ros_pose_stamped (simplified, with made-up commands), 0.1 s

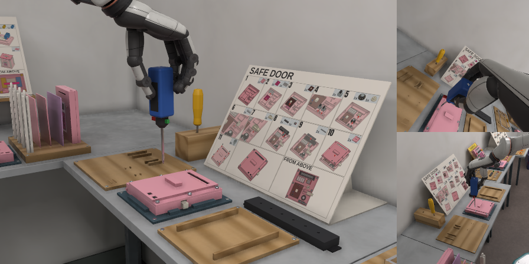R 301 -494 232, 11 -12 -99, 57 -81 16, 36, tips 22 38 176, 30 95 178, 6 95 177, -18 91 173, -39 94 155. Base. Camera -609 -557 362, 97 -2 -25, -2 -100 1
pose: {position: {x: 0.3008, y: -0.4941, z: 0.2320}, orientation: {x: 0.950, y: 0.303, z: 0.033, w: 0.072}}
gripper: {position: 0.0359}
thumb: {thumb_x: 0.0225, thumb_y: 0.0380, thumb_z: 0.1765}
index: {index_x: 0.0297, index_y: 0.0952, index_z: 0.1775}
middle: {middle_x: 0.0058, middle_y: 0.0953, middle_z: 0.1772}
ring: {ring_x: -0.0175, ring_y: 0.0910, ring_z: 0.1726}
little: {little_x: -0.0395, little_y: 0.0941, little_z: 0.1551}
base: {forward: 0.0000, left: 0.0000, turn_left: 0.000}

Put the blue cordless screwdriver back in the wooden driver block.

pose: {position: {x: 0.3174, y: -0.5027, z: 0.2507}, orientation: {x: 0.950, y: 0.303, z: 0.033, w: 0.072}}
gripper: {position: 0.0209}
thumb: {thumb_x: 0.0228, thumb_y: 0.0672, thumb_z: 0.1682}
index: {index_x: 0.0285, index_y: 0.0798, index_z: 0.1733}
middle: {middle_x: 0.0068, middle_y: 0.0838, middle_z: 0.1728}
little: {little_x: -0.0394, little_y: 0.0940, little_z: 0.1550}
base: {forward: -0.0001, left: 0.0000, turn_left: 0.000}
